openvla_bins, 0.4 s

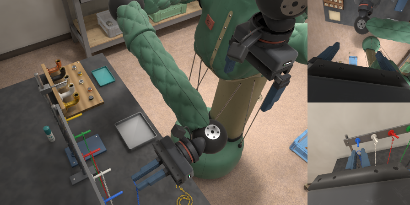R -35 189 637, -85 49 -19, -51 -67 54, 15. L 194 -36 554, 0 63 77, -46 -69 56, 110. Camera 1827, 1 -63 -77

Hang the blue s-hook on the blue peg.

121 132 125 128 128 128 24 128 128 128 128 128 128 255
